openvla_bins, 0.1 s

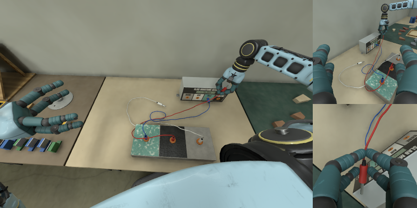R 351 -70 606, -11 65 75, -74 -55 37, 0, tips 19 -5 130, 19 8 131, -19 11 131, -19 -17 131. L -242 -1 307, 78 -40 48, 61 67 -43, 112, tips 19 66 131, 19 -66 131, -19 -66 131, -19 66 131. Base. Camera 650, 0 -58 -81

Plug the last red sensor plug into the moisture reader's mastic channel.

135 134 132 128 120 118 0 128 128 128 128 129 128 128 128 128 128 128 128 128 128 128 128 128 128 255 128 128 128 128 128 128 128 128 128 128 128 128 128 128 128
